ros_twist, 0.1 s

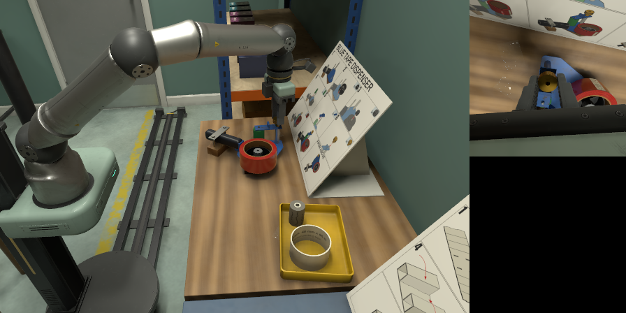R 667 117 108, 0 0 -100, 26 -97 0, 27. Base. Camera 539 -724 589, 0 81 -59, 100 -3 -5

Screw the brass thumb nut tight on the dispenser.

twist: {linear: {x: 0.000, y: 0.000, z: 0.000}, angular: {x: 0.01, y: 0.00, z: -2.01}}
gripper: {position: 0.000}
cmd_vel: {linear: {x: 0.000, y: 0.000}, angular: {z: 0.00}}
